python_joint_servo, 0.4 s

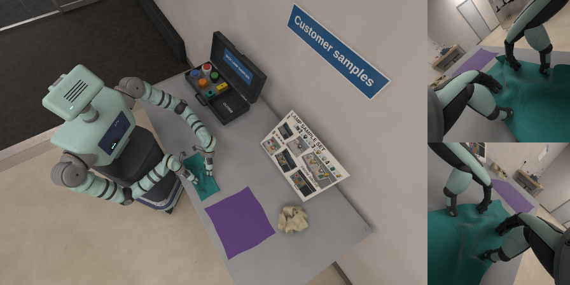R joints 29 4 -49 95 19 -110 117, 440 21 14, 11 17 -98, 92 -39 4, 44, tips 12 11 105, 18 68 105, 3 68 105. L joints 35 29 -33 84 82 -71 2, 492 89 14, -13 -15 -98, -62 79 -4, 44, tips 12 -11 104, 18 -68 105, 3 -68 105. Torso joints 296. Base. Camera 696 -250 1207, -18 40 -90, 93 37 -2
right.servo_j([0.506, 0.063, -0.850, 1.666, 0.337, -1.914, 2.048])
right.gripper.move(0.044)
right.move_thumb(0.012, 0.011, 0.105)
right.move_index(0.018, 0.068, 0.105)
right.move_middle(0.003, 0.068, 0.105)
left.servo_j([0.616, 0.503, -0.574, 1.473, 1.439, -1.243, 0.036])
left.gripper.move(0.044)
left.move_thumb(0.012, -0.011, 0.104)
left.move_index(0.018, -0.068, 0.105)
left.move_middle(0.003, -0.068, 0.105)
torso.move(0.296)
base.move(0.000, 0.000, 0.000)

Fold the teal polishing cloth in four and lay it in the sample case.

right.servo_j([0.508, 0.061, -0.856, 1.656, 0.330, -1.911, 2.050])
right.gripper.move(0.017)
right.move_thumb(0.013, 0.030, 0.102)
right.move_index(0.018, 0.055, 0.104)
right.move_middle(0.003, 0.060, 0.104)
left.servo_j([0.616, 0.499, -0.575, 1.464, 1.438, -1.238, 0.029])
left.gripper.move(0.018)
left.move_thumb(0.014, -0.030, 0.101)
left.move_index(0.018, -0.056, 0.104)
left.move_middle(0.003, -0.061, 0.104)
